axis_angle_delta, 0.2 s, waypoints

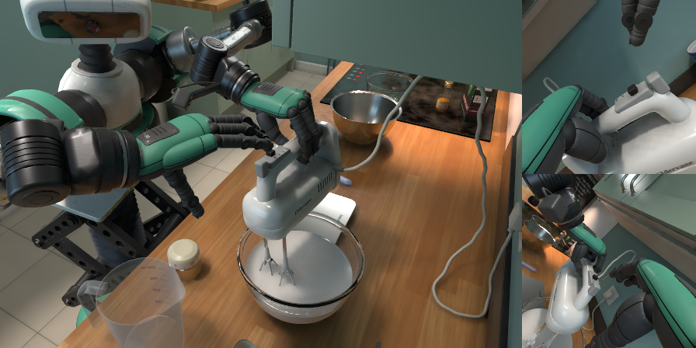R 460 -283 322, 43 40 -81, 42 70 57, 96, tips 15 -13 123, 21 106 124, 4 106 125, -13 107 122, -28 104 102. L 535 -143 274, 52 -9 -85, -81 25 -53, 0, tips 15 -40 121, 23 -52 122, 6 -47 120, -10 -43 55, -22 -42 51. Base. Camera 631 -657 632, -25 76 -61, 95 31 0

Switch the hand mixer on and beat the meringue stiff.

right position: -0.1 0.1 0.1; rotation: -0.05 -1.00 0.08 0.1; thumb: 0.0 0.0 0.0; index: 0.0 -0.1 0.0; middle: 0.1 0.0 0.0; little: 0.0 0.0 0.1
left position: 1.2 -0.8 0.3; rotation: -0.99 0.01 -0.10 0.5; thumb: 0.4 -3.1 -1.6; index: -0.3 1.1 -0.5; middle: -0.2 1.9 -1.7; ring: 0.0 0.0 0.0; little: 0.1 0.1 0.1
